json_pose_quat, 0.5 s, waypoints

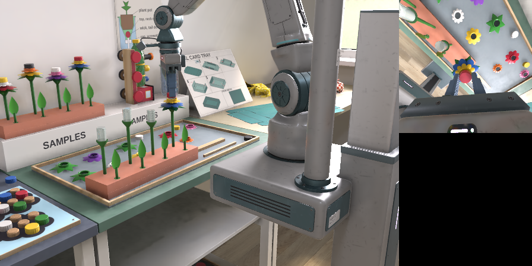R 478 43 1010, 0 0 -100, 83 -56 0, 29. Base. Camera -442 908 1267, 65 -70 -30, -74 -68 -1
{"arm": {"position": [0.478, 0.043, 1.010], "rotation": [0.001, -0.883, -0.469, 0.002], "gripper": 0.029}, "base": [0.000, 0.000, 0.000]}

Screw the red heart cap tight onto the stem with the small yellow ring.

{"arm": {"position": [0.479, 0.042, 1.007], "rotation": [-0.003, -0.998, 0.056, 0.003], "gripper": 0.023}}
